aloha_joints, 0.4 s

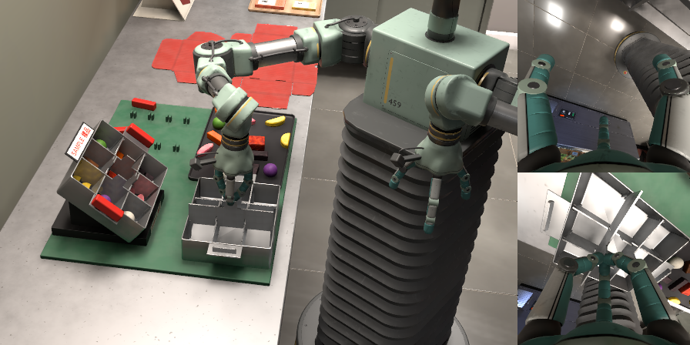R joints 84 37 -78 97 -138 122 -17, 524 -193 143, 2 -2 -100, -82 -57 -1, 0, tips 0 -8 146, 5 4 146, -5 4 145. L joints 116 48 -90 112 -111 127 -69, 419 235 310, 0 0 -100, 0 -100 0, 142, tips 0 82 147, 71 -41 147, -71 -41 147. Torso joints 402. Base. Camera 1588 746 1259, -63 -51 -59, -65 76 4
[2.021, 0.846, -1.563, 1.958, -1.946, 2.212, -1.199, 1.00, 0.000, 0.082, 0.147, 0.071, -0.041, 0.147, -0.071, -0.041, 0.147, 1.472, 0.642, -1.370, 1.700, -2.402, 2.137, -0.301, 0.00, 0.000, -0.008, 0.146, 0.005, 0.004, 0.146, -0.005, 0.004, 0.145, 0.402, 0.000, 0.000, 0.000]

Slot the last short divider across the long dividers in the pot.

[2.021, 0.846, -1.563, 1.959, -1.946, 2.212, -1.198, 1.00, 0.000, 0.082, 0.147, 0.071, -0.041, 0.147, -0.071, -0.041, 0.147, 1.405, 0.640, -1.377, 1.719, -2.439, 2.082, -0.256, 0.17, 0.000, 0.015, 0.131, -0.020, -0.012, 0.124, 0.020, -0.012, 0.123, 0.402, 0.000, 0.000, 0.000]
